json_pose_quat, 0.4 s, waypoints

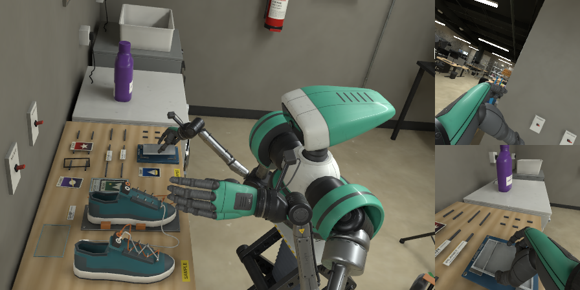R 316 -637 49, 57 -8 -82, -23 -97 -7, 40, tips 16 9 125, 15 84 125, 6 45 63, -10 42 56, -22 42 51. L 496 192 510, 54 -80 -28, -82 -42 -39, 96, tips 15 12 123, 21 -106 124, 4 -106 125, -13 -107 122, -28 -104 102. Base. Camera 782 865 1062, -37 -77 -53, -93 35 15
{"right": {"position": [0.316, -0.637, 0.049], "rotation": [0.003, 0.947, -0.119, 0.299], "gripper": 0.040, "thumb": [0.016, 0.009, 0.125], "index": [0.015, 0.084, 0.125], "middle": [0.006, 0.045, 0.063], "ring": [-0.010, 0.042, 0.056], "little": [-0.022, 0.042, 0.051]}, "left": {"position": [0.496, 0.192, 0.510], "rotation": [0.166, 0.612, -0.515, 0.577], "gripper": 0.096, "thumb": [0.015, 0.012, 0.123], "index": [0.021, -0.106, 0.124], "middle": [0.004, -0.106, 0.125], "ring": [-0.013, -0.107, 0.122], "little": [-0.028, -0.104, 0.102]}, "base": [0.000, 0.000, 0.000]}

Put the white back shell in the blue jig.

{"right": {"position": [0.318, -0.637, 0.039], "rotation": [0.004, 0.946, -0.120, 0.302], "gripper": 0.024, "thumb": [0.016, 0.022, 0.124], "index": [0.017, 0.071, 0.125], "ring": [-0.011, 0.043, 0.056], "little": [-0.021, 0.042, 0.051]}, "left": {"rotation": [0.166, 0.613, -0.514, 0.576]}, "base": [0.000, -0.001, 0.000]}
